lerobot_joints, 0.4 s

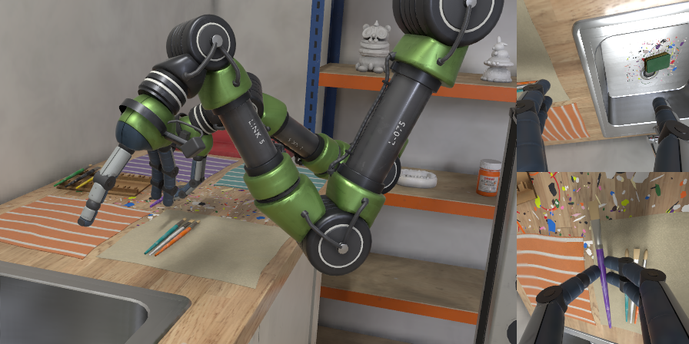R joints -46 21 102 143 77 36, 550 125 977, 30 1 -95, -95 -3 -30, 4, tips 0 -11 145, 12 10 147, -12 10 146. L joints 29 16 133 -24 -108 -143, 458 460 1064, 25 0 -97, 22 97 6, 126, tips 0 75 145, 12 -74 147, -12 -74 147. Torso joints 607. Base. Camera 68 1146 1330, 28 -92 -27, -95 -30 5
{"right_j1.pos": -45.6, "right_j2.pos": 20.9, "right_j3.pos": 102.5, "right_j4.pos": 143.1, "right_j5.pos": 77.4, "right_j6.pos": 36.1, "right_grip.pos": 3, "right_thumb_x.pos": 0.0, "right_thumb_y.pos": -11.2, "right_thumb_z.pos": 144.9, "right_index_x.pos": 11.5, "right_index_y.pos": 9.6, "right_index_z.pos": 146.7, "right_middle_x.pos": -11.5, "right_middle_y.pos": 10.0, "right_middle_z.pos": 146.5, "left_j1.pos": 28.9, "left_j2.pos": 16.4, "left_j3.pos": 133.4, "left_j4.pos": -24.1, "left_j5.pos": -107.9, "left_j6.pos": -143.1, "left_grip.pos": 100, "left_thumb_x.pos": 0.0, "left_thumb_y.pos": 75.2, "left_thumb_z.pos": 145.4, "left_index_x.pos": 11.5, "left_index_y.pos": -74.1, "left_index_z.pos": 146.5, "left_middle_x.pos": -11.5, "left_middle_y.pos": -74.1, "left_middle_z.pos": 146.5, "t1.pos": 606.9, "forward.pos": 0.0, "left.pos": 0.0, "turn_left.pos": 0.0}

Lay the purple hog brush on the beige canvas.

{"right_j1.pos": -54.3, "right_j2.pos": 20.6, "right_j3.pos": 101.2, "right_j4.pos": 137.4, "right_j5.pos": 81.5, "right_j6.pos": 44.4, "right_grip.pos": 0, "right_thumb_x.pos": 0.0, "right_thumb_y.pos": -1.9, "right_thumb_z.pos": 141.2, "right_index_x.pos": 11.5, "right_index_y.pos": 1.9, "right_index_z.pos": 143.9, "right_middle_x.pos": -11.5, "right_middle_y.pos": 2.0, "right_middle_z.pos": 143.5, "left_j1.pos": 28.9, "left_j2.pos": 16.4, "left_j3.pos": 133.4, "left_j4.pos": -24.2, "left_j5.pos": -107.9, "left_j6.pos": -143.1, "left_grip.pos": 100, "left_thumb_x.pos": 0.0, "left_thumb_y.pos": 75.2, "left_thumb_z.pos": 145.4, "left_index_x.pos": 11.5, "left_index_y.pos": -74.1, "left_index_z.pos": 146.5, "left_middle_x.pos": -11.5, "left_middle_y.pos": -74.1, "left_middle_z.pos": 146.5, "t1.pos": 606.9, "forward.pos": -0.2, "left.pos": 0.0, "turn_left.pos": 0.0}
